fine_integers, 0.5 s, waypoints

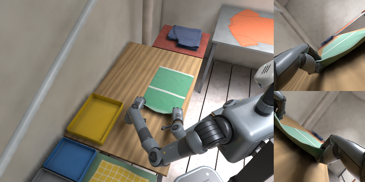R 457 98 35, 49 -32 -81, 68 -44 58, 0, tips 13 38 124, 24 49 125, 6 54 128, -13 48 121. L 619 260 35, 42 -42 -81, -58 56 -59, 0, tips 16 -43 121, 24 -55 124, 6 -55 124, -13 -49 121. Base. Camera -219 669 1234, 61 -26 -75, -40 -92 0
45708,9821,3514,22563,12196,3950,0,1320,3825,12351,2367,4942,12461,560,5404,12770,-1262,4764,12075,61858,26028,3546,-10779,25600,-8398,0,1575,-4313,12149,2416,-5458,12447,560,-5479,12420,-1273,-4890,12125,0,0,0

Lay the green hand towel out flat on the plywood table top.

45393,10086,3201,22583,12199,3943,0,2235,7711,10180,2185,2740,11310,560,3510,11760,-1217,4783,12043,61834,26109,3224,-10755,25625,-8383,0,2170,-7494,10337,2221,-3391,11384,560,-4487,11830,-1289,-4976,12126,34,0,-9
